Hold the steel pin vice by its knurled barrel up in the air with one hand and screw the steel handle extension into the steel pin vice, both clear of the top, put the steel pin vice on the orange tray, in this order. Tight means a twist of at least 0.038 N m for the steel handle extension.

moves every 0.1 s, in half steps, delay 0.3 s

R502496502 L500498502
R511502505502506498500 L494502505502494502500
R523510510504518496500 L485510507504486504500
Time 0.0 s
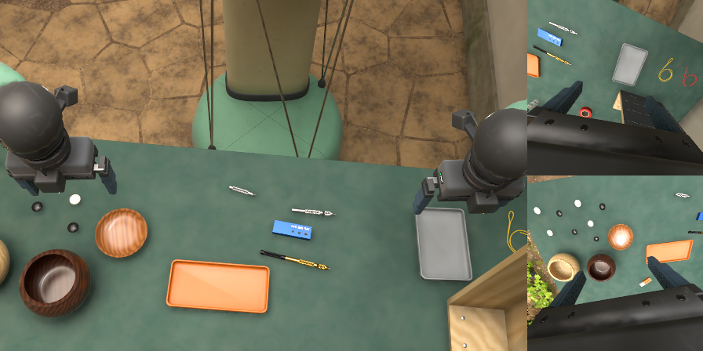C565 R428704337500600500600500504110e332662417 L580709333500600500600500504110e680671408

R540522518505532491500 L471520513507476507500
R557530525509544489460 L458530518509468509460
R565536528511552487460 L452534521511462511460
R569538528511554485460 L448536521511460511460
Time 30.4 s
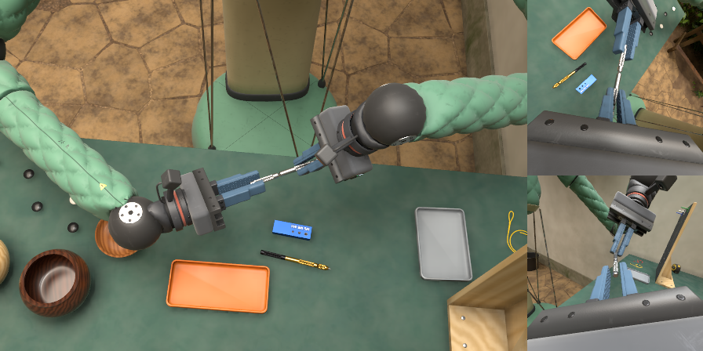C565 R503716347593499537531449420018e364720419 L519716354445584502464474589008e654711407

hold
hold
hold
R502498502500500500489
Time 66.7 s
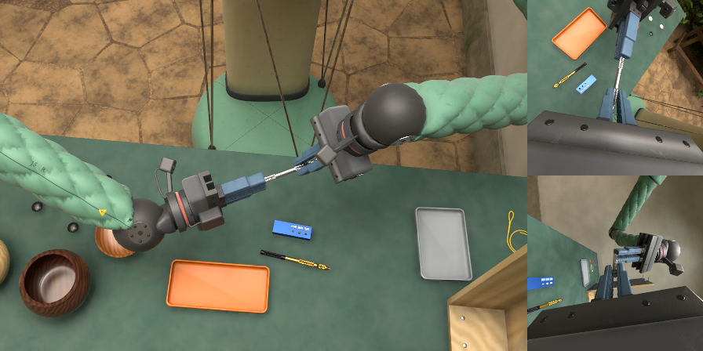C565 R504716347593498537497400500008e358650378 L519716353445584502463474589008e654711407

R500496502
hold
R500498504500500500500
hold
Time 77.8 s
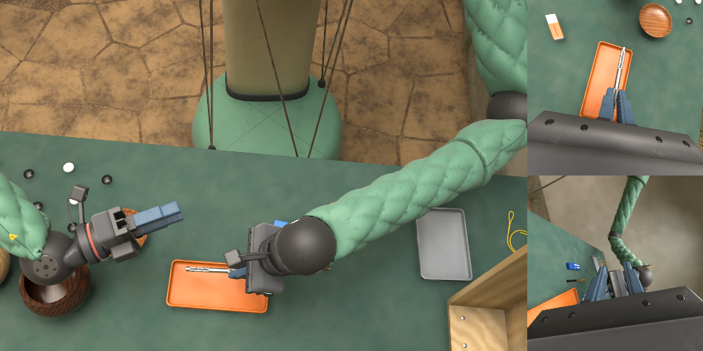C565 R469717333593497538500400492030e348643388 L490750315448585505505497600008e622717386

hold
hold
hold
L502504502
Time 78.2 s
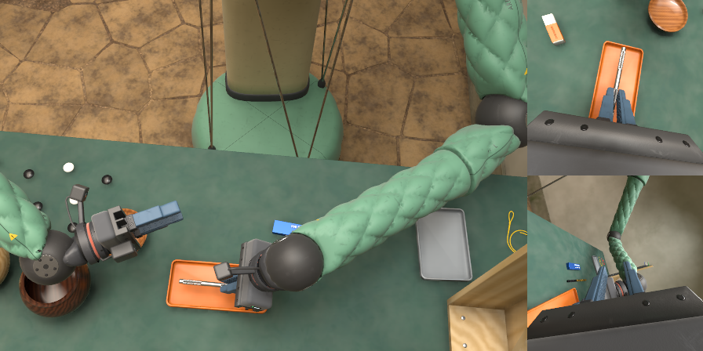C565 R469717334593497538500400493030e348643388 L487756312448585504508500600008e617718385

L502512504
L502522504
L502524502
L502522502
L502516502
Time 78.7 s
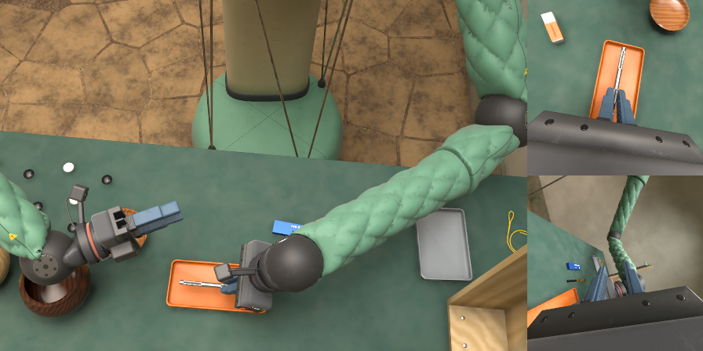C565 R469717334593497538500400492030e348643388 L487757312448585504508500600008e617718385

L502510502
L502506502
hold
L502498504500500500515
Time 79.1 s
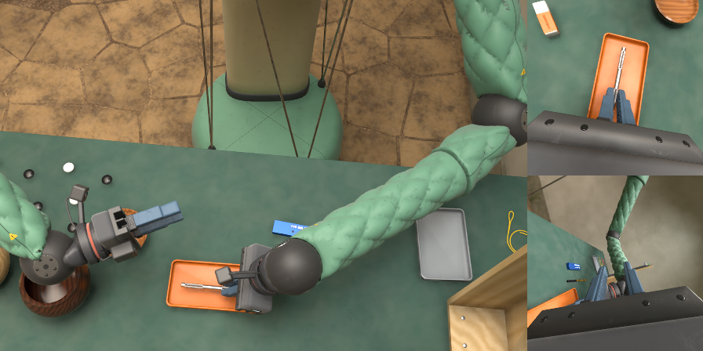C565 R469717334593497538500400492030e348643388 L487762312448585504508500600008e616720386

hold
hold
hold
hold
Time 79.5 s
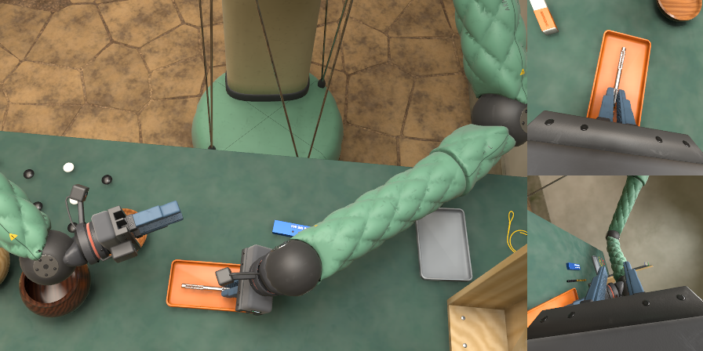C565 R469717334593497538500400492030e348643388 L487763312448586504508500600011e616720387

hold
L500484502
L502466502e489496491
L506436499
L510416501
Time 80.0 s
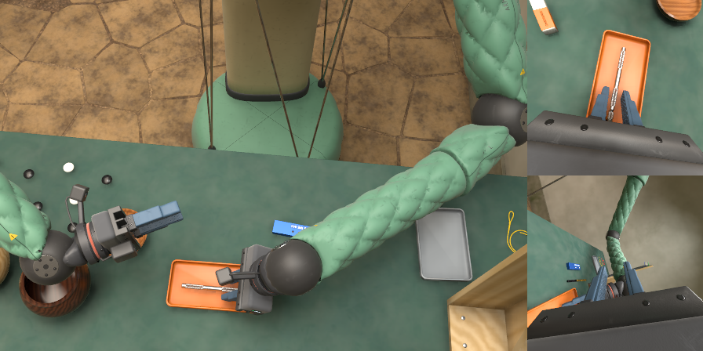C565 R469717334593497538500400492030e348643388 L487763312448586504508500600023e616720387

L516402500
L518408502
L514430501
L510452501
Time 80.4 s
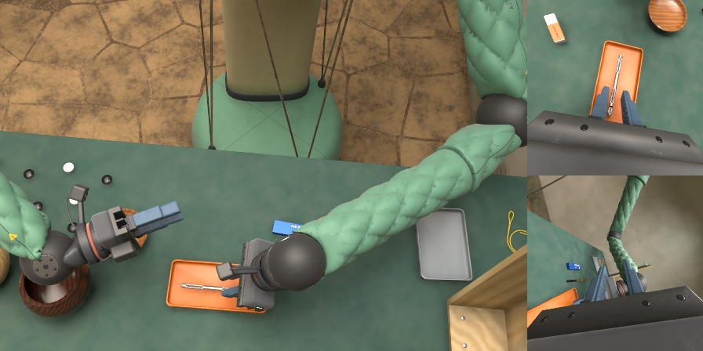C565 R469717334593497538500400492030e348643388 L488752312448585504508500600023e618717385

L504476502
hold
hold
L502498504
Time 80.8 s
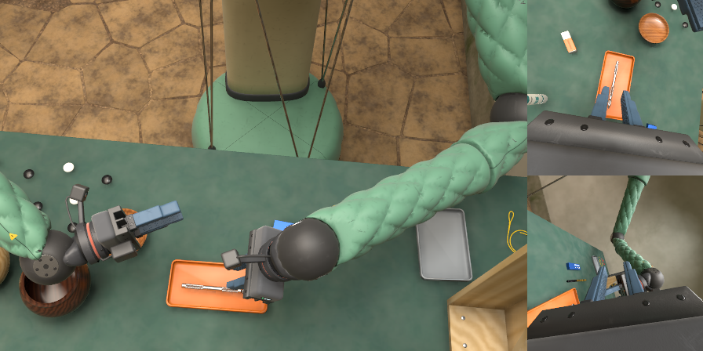C565 R469717334593497538500400492030e348643388 L491738311448586504508500600023e621712381

hold
hold
hold
hold
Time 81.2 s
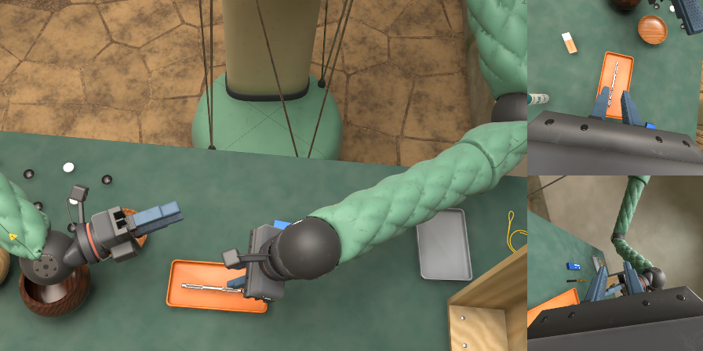C565 R469717334593497538500400492030e348643388 L491737311448586504508500600023e621711381

hold
hold
hold
hold
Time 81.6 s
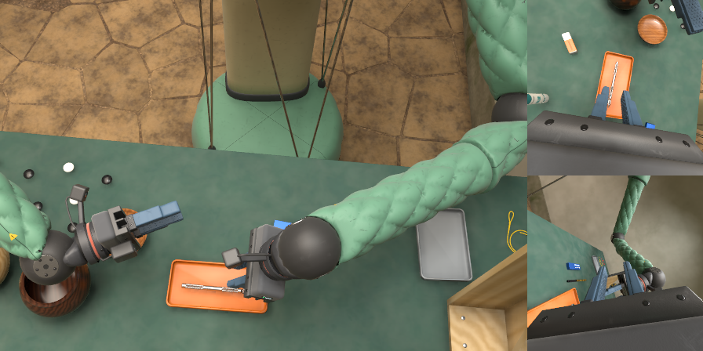C565 R469717334593497538500400492030e348643388 L491737312448586504508500600023e621711381

hold
hold
hold
hold
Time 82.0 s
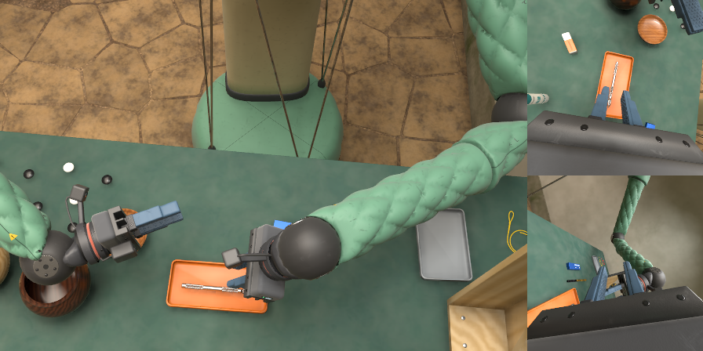C565 R469717334593497538500400492030e348643388 L491737312448586504508500600023e621711381

done
